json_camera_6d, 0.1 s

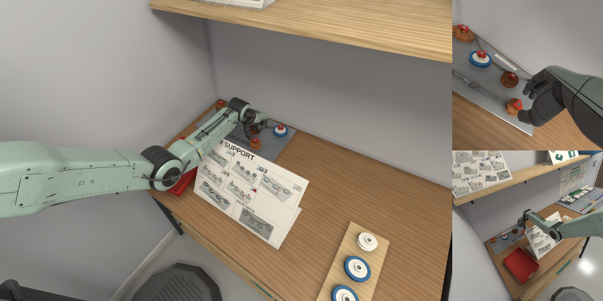R 126 -82 1012, 10 65 76, 61 -64 47, 40, tips 20 26 149, 31 86 150, 8 86 150, -13 48 80. Base. Camera 855, -10 -64 -76
{"arm": {"position": [0.126, -0.082, 1.012], "rotation": [-0.789, -0.410, 0.457, 0.605, -0.645, 0.467], "gripper": 0.040, "thumb": [0.020, 0.026, 0.149], "index": [0.031, 0.086, 0.150], "middle": [0.008, 0.086, 0.150], "ring": [-0.013, 0.048, 0.080]}, "base": [0.000, 0.000, 0.000]}

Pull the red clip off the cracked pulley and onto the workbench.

{"arm": {"position": [0.127, -0.082, 1.015], "rotation": [-0.789, -0.410, 0.457, 0.605, -0.645, 0.466], "gripper": 0.040, "thumb": [0.020, 0.026, 0.149], "index": [0.031, 0.086, 0.150], "middle": [0.008, 0.086, 0.150], "ring": [-0.013, 0.048, 0.079]}, "base": [0.000, 0.000, 0.000]}
